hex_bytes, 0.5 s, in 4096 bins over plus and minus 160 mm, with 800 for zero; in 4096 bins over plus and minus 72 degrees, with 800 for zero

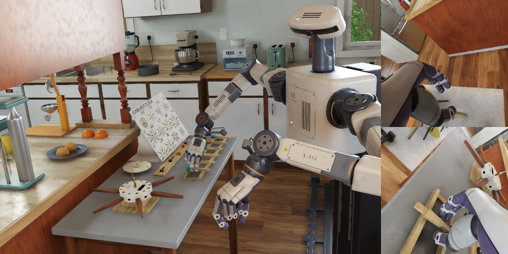R -33 765 1788, -20 98 7, -30 1 -95, 25, tips 15 27 125, 23 67 125, 6 67 125, -10 40 66, -22 39 59. L 68 575 979, 0 100 0, 95 0 30, 33, tips 15 -23 124, 24 -71 126, 7 -71 126, -10 -40 66, -22 -39 59. Base. Camera 1593, -2 30 95, 100 8 0

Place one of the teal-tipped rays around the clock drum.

800800800800800800EFE7FF8827FF8017748018007837FF800800800800800800800800800800800800A70800800800800800800800800800800800800800800800800800800
